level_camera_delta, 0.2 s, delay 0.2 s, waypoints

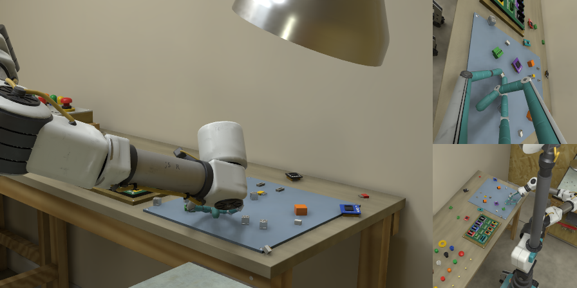R 1 394 1162, -4 61 79, 85 -39 35, 34, tips 0 -13 199, -38 -22 123, -12 6 200. Base. Camera 418, 0 22 98, 100 -2 0

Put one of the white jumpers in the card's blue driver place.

R500485500500500500485t500506499i500500500m505492497 B500500500
